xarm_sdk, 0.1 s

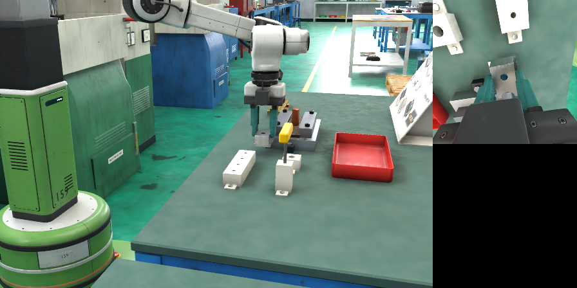R 693 -116 59, 0 0 -100, -100 -2 0, 35. Base. Camera 911 -1238 398, -28 91 -31, 96 29 -1
arm.set_servo_cartesian([692.8, -116.1, 59.5, -179.9, 0.0, -88.7])
arm.set_gripper_position(315)
base.move(0.0, 0.0, 0.0)

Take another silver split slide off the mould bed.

arm.set_servo_cartesian([690.1, -116.9, 41.1, -180.0, -0.1, -88.7])
arm.set_gripper_position(2)
